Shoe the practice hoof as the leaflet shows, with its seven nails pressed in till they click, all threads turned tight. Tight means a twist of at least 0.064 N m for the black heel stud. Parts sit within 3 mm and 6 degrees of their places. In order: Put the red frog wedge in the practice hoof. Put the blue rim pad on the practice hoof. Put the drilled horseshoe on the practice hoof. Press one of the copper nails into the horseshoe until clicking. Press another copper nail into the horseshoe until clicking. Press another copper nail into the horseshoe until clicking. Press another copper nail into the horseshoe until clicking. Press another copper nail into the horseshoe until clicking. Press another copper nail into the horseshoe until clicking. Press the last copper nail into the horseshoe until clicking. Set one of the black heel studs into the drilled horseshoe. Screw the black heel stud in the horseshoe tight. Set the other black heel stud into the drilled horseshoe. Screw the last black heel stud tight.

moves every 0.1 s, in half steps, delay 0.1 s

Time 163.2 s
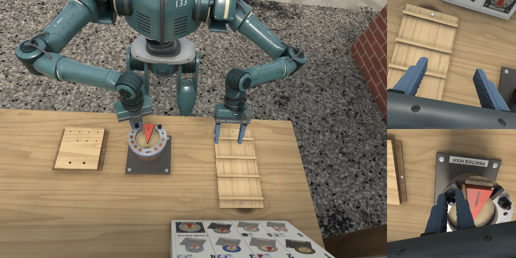C559 R470691363500600500598500518013e398642387 L549682345502585447400499496070e606653419

R499500498500614500500e502500499
R499500498500614500500
R499500498500614500500
R499500498500614500500
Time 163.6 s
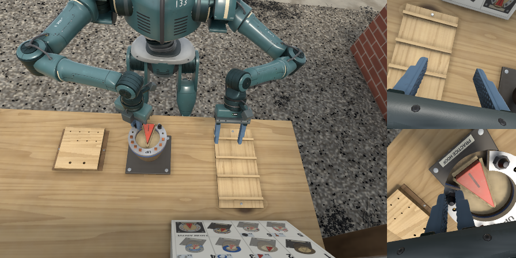C559 R470691363500600500581500442013e398642387 L549683345502585447400499496070e606653419

R499500498500614500500
R499500498498614501500
R499500498498614501500
R499500498500614500500
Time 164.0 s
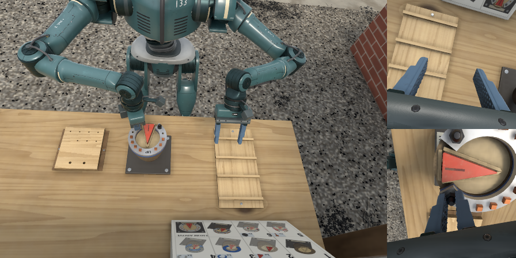C559 R470691363500600500514500401013e399644387 L549682345502585447400499496070e606653419

R497500499499614498500
R497500499498614501500
R497500499498612501500
R500500500498612501500
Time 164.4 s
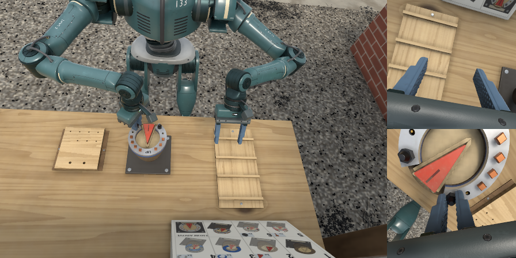C559 R470691363500600500438500422013e399645387 L549683345502585447400499496070e606653419

R500500500500612500500
R500500500500612500500
R498498501498614501500
R498498501498614501500e498500501
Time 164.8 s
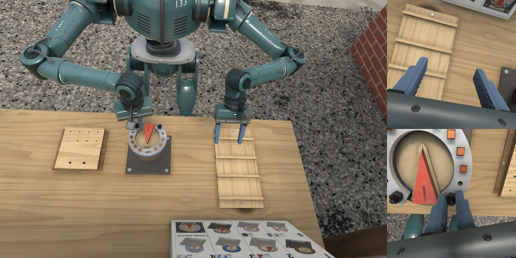C559 R470691363500600500400500490013e399647388 L548683345502585447400499496070e606653419

R499498498500612500500
R499498498500612500500
R500498500498612501500
R500498500498612501500
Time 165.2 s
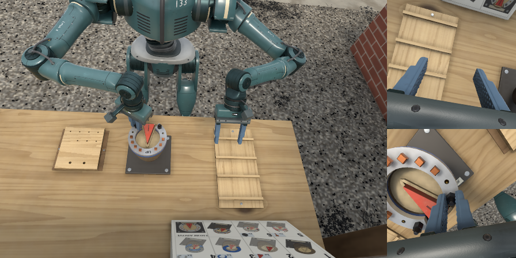C559 R470691363500600500424500565013e399648388 L549682345502585447400499496070e606653419

R500498500499614498500
R500498500499606498510
R500498500498568501500
R500500500500526500500
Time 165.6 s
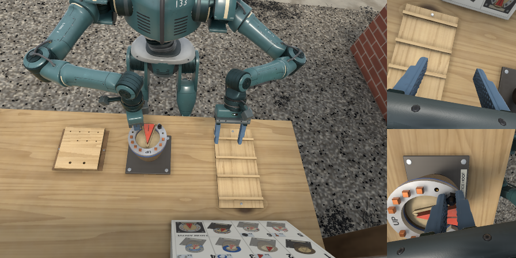C559 R470691363500600500490500599023e400650388 L548682345502585447400499496070e606653419

R500502500500504500500
R500502500500492500500
R501500502500456500500
R500500500500414500500
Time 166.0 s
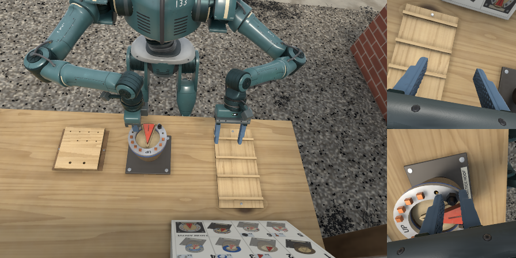C559 R470691363500600500490500599023e400650388 L548683345502585447400499496070e606653419

R500500500500392500500
R500500500501388502500
R500500500501388502500
R500500500500388500500
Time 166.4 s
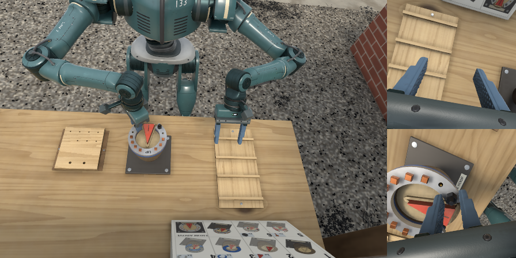C559 R470691363500600500424500565023e399648388 L548683345502585447400499496070e606653419

R500500500500388500500
R500500500500386500500
R500500500501386502500
R499500498501388502500
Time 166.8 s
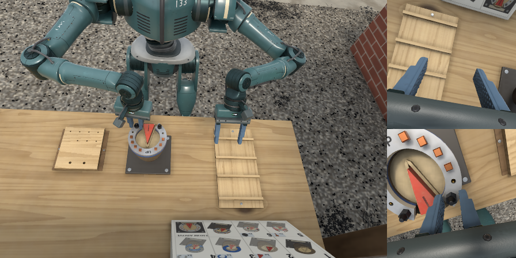C559 R470691363500600500400500490023e399646388 L548683345502585447400499496070e606653419

R500500500500388500500
R500500500502388499500
R500498500500388500500
R500498500500388500500
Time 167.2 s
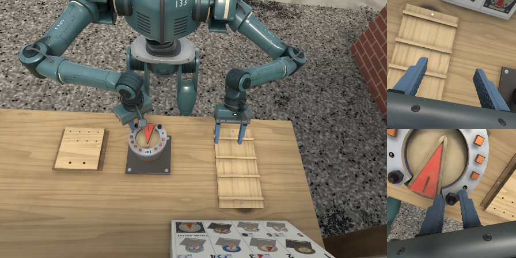C559 R470691363500600500438500422023e399644387 L548682345502585447400499496070e606653419

R500500500500386500500
R500500500501386502500
R500500500501388502500
R500500500500388500500
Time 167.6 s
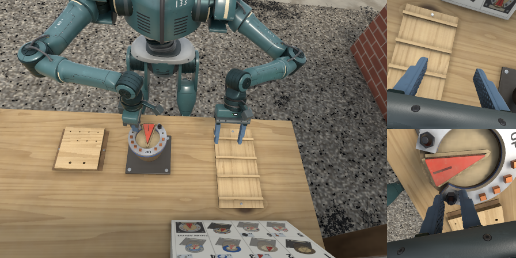C559 R470691363500600500514500401023e399643387 L548683345502585447400499496070e606653419

R500500500500388500500
R500500500500388500500
R500500500501386502500
R500500500501386502500
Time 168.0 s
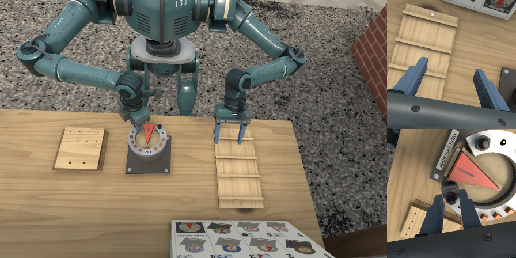C559 R470691363500600500581500441023e398642387 L548683345502585447400499496070e606653419

R500500500501388502500
R500500500500388500500
R500500500500388500500
R500500500500394500500
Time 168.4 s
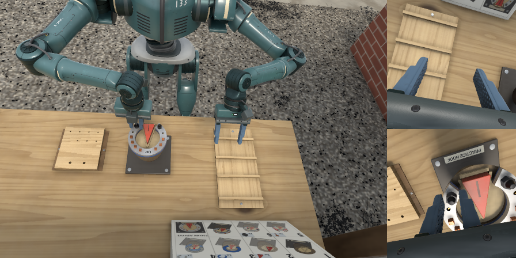C559 R470691363500600500598500517023e398641387 L549683345502585447400499496070e606653419

R500500500501432502500
R500500500501472502500
hold
R500500500500500500476
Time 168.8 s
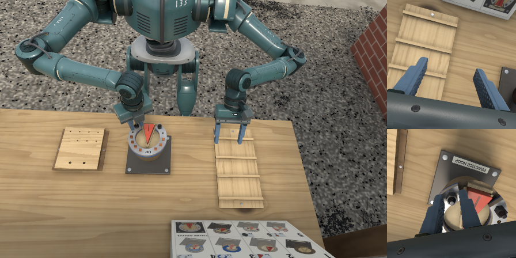C559 R470691363500600500583500555023e398641387 L549683345502585447400499496070e606653419

hold
hold
hold
hold
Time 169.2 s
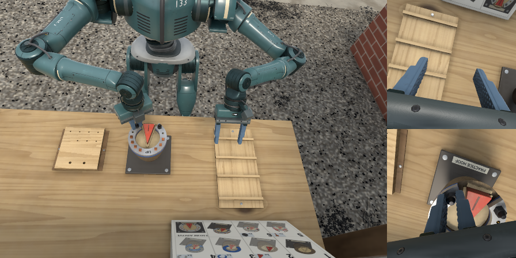C559 R470691363500600500583500555014e398641387 L549683345502585447400499496070e606653419

hold
R499500498500544500500
R499500498499586498500
R500500500499606498500
R500500500500608500500
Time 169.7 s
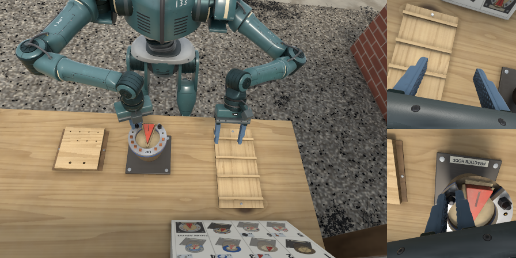C559 R470691363500600500598500520013e398641387 L549682345502585447400499496070e606653419

R500500500500608500500
R500500500499608498500
R500500500499608498500
R500500500500608500500e500500500
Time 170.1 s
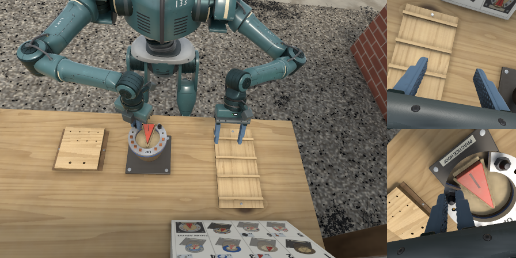C559 R470691363500600500584500445013e399643387 L549683345502585447400499496070e606653419

R500500500500606500500
R500500500499606498500
R500500500499608498500
R500500500500608500500
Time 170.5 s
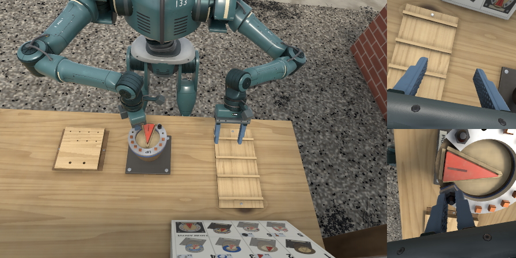C559 R470691363500600500523500403013e398643387 L549683345502585447400499496070e606653419

R500500500498608501500
R500500500498608501500
R499500498500608500500
R499500498500608500500
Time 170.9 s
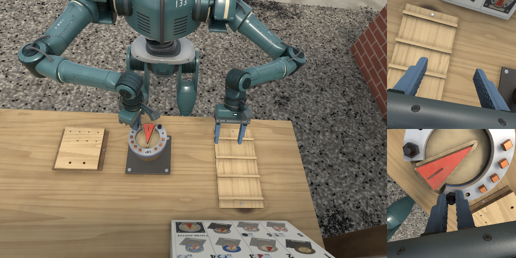C559 R470691363500600500448500414013e399645387 L548683345502585447400499496070e606653419

R499500498498608501500
R499498498497608499500
R499498498497608499500
R499498498500608500500
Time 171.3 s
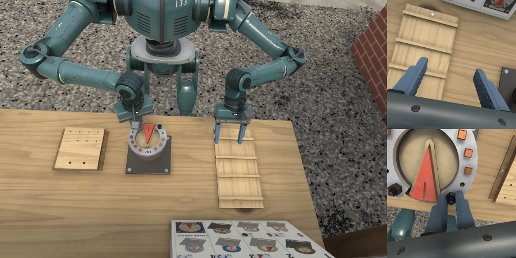C559 R470691363500600500403500475013e399646388 L549683345502585447400499496070e606653419

R499498498500608500500
R499500498498604501500
R499498498498592501500e502500499
R499498498500576500500
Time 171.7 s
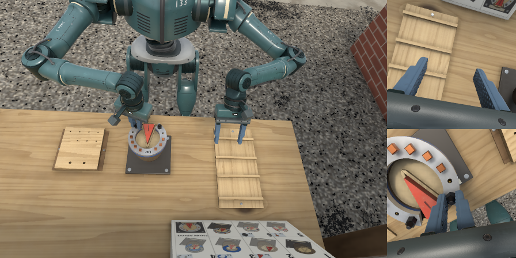C559 R470691363500600500412500547013e399648388 L549682345502585447400499496070e606653419

R499498498500560500500
R499498498498548501500
R499498498498538501500
R499498498498530501500
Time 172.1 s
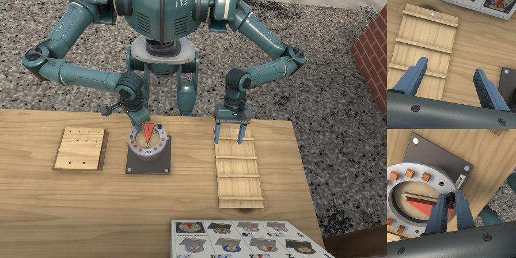C559 R470691363500600500438500578013e400648388 L549683345502585447400499496070e606653419

R497498499500522500500
R497498499500516500500
hold
R497498499498504501500
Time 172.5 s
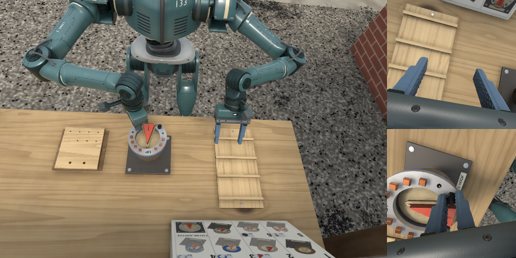C559 R470691363500600500450500586014e399649388 L549683345502585447400499496070e606653419

hold
hold
R497498499500500500514
hold
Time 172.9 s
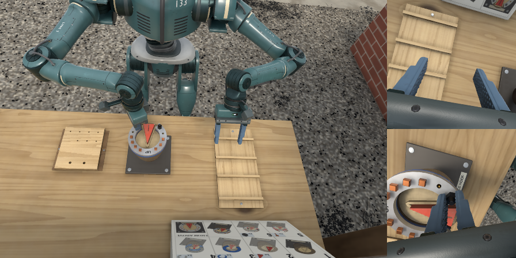C559 R470691363500600500450500587015e399649388 L549683345502585447400499496070e606653419

R500500500
hold
R501498502
R498480501
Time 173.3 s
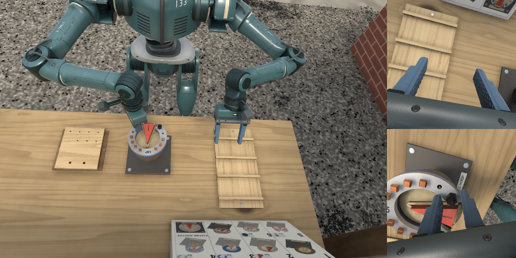C559 R470691363500600500450500587028e399649388 L548683345502585447400499496070e606653419

R492460501498498501540e490464498
R467456503493492503540e468452507
R436464508489484505540e439448524
R409480511488478507534e422466540
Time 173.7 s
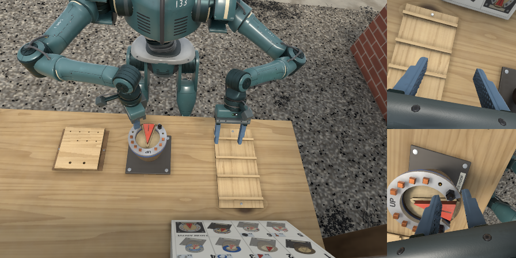C559 R465684364499600497447502585041e393640390 L549683345502585447400499496070e606653419

R397494514486476508500e414484554
R393504514486476508500
R393510514487478510500
R393516514488478512500
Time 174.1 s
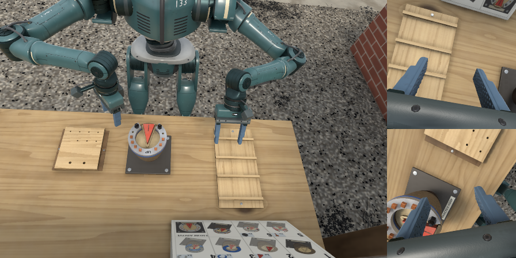C559 R444683366495599486433507574070e375638403 L549682345502585447400499496070e606653419

R394520513488478512500
R394522513488478512500
R394524513486478513500
R394528513486478513500
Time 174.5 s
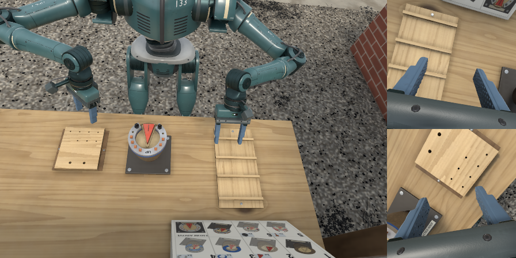C559 R422687369490596475422508562070e360639422 L548683345502585447400499496070e606653419

R397530514488478514500
R405536513488478514500
R415538510488480514500
R440536506491486510500
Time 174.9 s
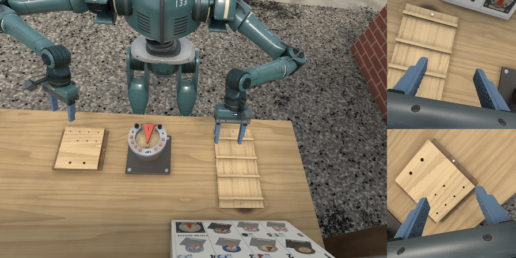C559 R402694371487593465412505548070e353637443 L548683345502585447400499496070e606653419

R465530504494490507500
R486520502
hold
hold
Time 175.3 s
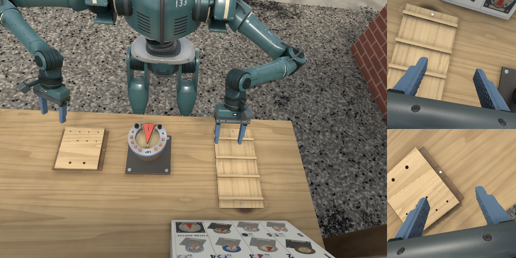C559 R395699372485591460409504542070e352637448 L549683345502585447400499496070e606653419

R500498500501500502500
hold
hold
hold
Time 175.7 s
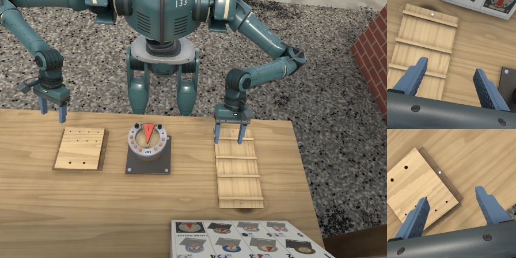C559 R395699372485591461409503542070e352637447 L549683345502585447400499496070e606653419

hold
hold
hold
hold
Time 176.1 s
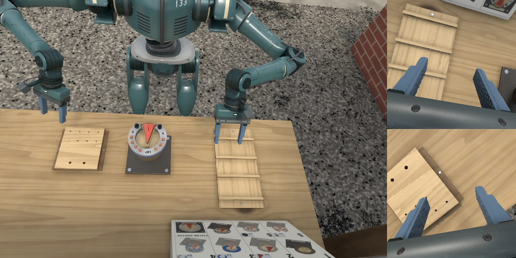C559 R395699372485591461409503542070e352637447 L548683345502585447400499496070e606653419

hold
hold
hold
hold
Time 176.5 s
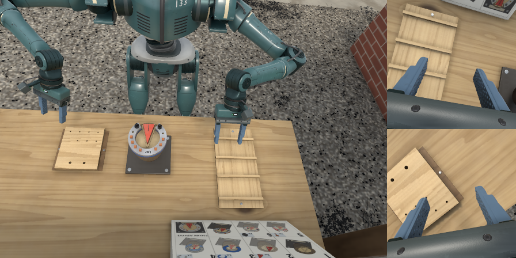C559 R395699372485591461409503542070e352637447 L548683345502585447400499496070e606653419

done
